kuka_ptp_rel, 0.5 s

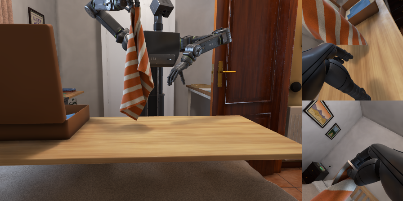R joints 25 137 -14 130 146 4 -12, 466 -287 1371, 67 21 -71, 68 21 71, 0, tips 14 41 100, 17 53 106, 5 51 106, -10 43 103, -23 44 92. L joints 97 22 -111 102 98 -34 -9, 448 -59 1011, -1 0 -100, -11 99 0, 81, tips 13 10 103, 17 -85 105, 3 -90 105, -11 -91 102, -23 -86 87. Torso joints 795. Base. Camera 1439 -585 1090, -92 35 -15, 36 93 0

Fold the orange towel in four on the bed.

; hold
